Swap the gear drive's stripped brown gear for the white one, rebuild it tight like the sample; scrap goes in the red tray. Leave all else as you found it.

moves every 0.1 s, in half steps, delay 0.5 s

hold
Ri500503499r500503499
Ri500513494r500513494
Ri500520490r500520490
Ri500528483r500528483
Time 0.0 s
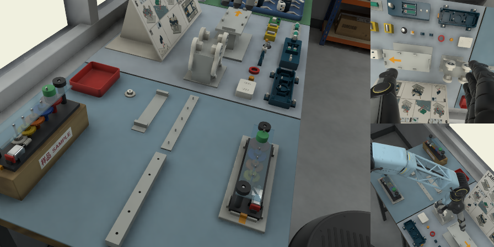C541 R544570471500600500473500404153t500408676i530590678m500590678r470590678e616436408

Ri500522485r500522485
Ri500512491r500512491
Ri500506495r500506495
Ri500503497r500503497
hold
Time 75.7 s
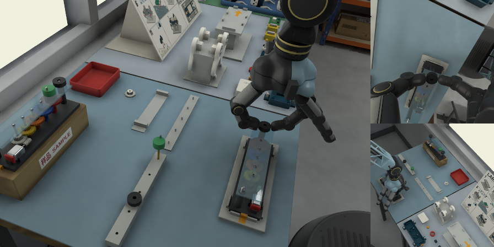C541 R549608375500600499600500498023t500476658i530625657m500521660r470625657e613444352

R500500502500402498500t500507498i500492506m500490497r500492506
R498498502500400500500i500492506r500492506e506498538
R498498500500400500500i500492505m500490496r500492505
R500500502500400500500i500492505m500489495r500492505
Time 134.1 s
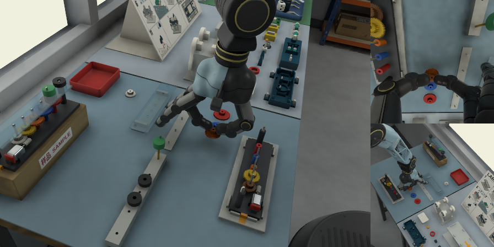C541 R524617379496600501406496533006t500483658i530611667m500513660r470611668e583445383

R500522500m500498499r500505497
R500518500t500501500m500499500r500502499
Rt500499500m500501500r500499500
hold
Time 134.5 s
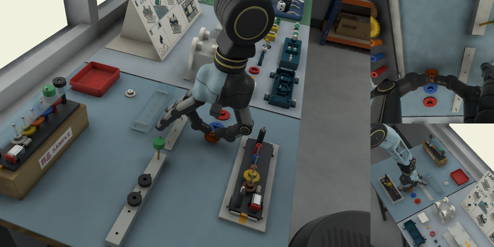C541 R524619379496600501406496533006t500483658i530611667m500513660r470611668e581447383

Rt500498500m500502500r500497502
Rt500496500i500506496m500504500r500504498
R500500500t500498500i500508494r500507495
Ri500510493r500511492
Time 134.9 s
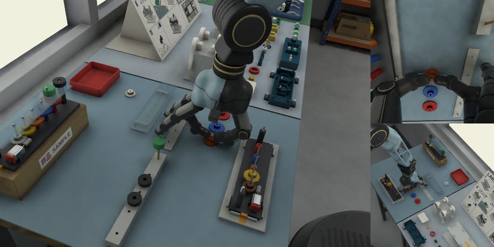C541 R523622379496600501406496533007t500483658i530611667m500513660r470613667e579449382

Ri500508494r500510492
Ri500505495r500507494
hold
Ri500502498r500501499
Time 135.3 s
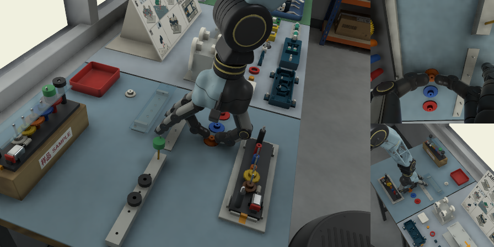C541 R524622379496600501406496533012t500481658i530614666m500516660r470612667e579449382

Ri500503497r500503497
Ri500503497
Ri500505496
R500496500i500505496r500504496
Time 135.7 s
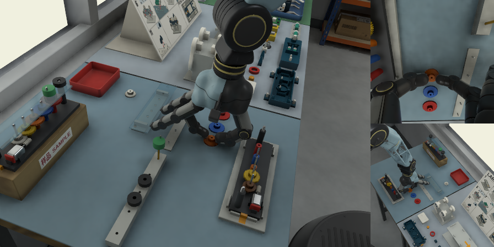C541 R524622379496600501406496533014t500480658i530622660m500517660r470623659e579449382

R500478500
R502456498i500503497
R505440491
R512436479i500501499
R522442457
